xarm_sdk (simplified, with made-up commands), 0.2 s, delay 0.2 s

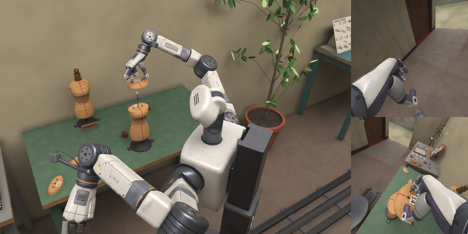R 534 -201 1169, -26 16 -95, 52 86 0, 30, tips 16 16 108, 16 78 109, 6 45 63, -10 43 56, -22 42 51. L 260 535 1131, 27 17 -95, 49 -87 -1, 34, tips 15 -13 111, 15 -81 112, 6 -44 74, -10 -41 66, -21 -39 59. Base. Camera -244 827 1889, 39 -71 -59, -87 -49 1
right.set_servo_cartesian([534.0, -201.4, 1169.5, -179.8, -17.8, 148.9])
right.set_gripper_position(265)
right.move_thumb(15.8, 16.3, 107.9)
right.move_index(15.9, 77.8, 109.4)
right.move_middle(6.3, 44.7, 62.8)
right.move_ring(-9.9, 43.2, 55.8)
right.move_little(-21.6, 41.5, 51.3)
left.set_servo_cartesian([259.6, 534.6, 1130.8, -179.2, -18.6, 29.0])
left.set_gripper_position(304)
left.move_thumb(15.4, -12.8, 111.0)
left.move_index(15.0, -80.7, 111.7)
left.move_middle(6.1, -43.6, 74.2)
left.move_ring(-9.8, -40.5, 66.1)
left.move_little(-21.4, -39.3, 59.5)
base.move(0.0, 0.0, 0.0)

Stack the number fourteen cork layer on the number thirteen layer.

right.set_servo_cartesian([522.6, -172.9, 1153.8, -179.9, -17.9, 149.6])
right.set_gripper_position(128)
right.move_thumb(16.5, 21.3, 106.9)
right.move_index(15.8, 73.5, 108.3)
right.move_middle(6.3, 44.7, 63.5)
right.move_ring(-10.0, 43.5, 55.5)
right.move_little(-20.8, 41.3, 50.9)
left.set_servo_cartesian([259.9, 534.1, 1131.3, -179.2, -18.6, 29.0])
left.set_gripper_position(305)
left.move_thumb(14.9, -13.3, 111.1)
left.move_index(14.8, -80.8, 111.7)
left.move_middle(6.1, -43.6, 73.7)
left.move_ring(-9.8, -40.7, 66.2)
left.move_little(-21.3, -39.1, 59.7)
base.move(-0.1, -0.2, 0.0)
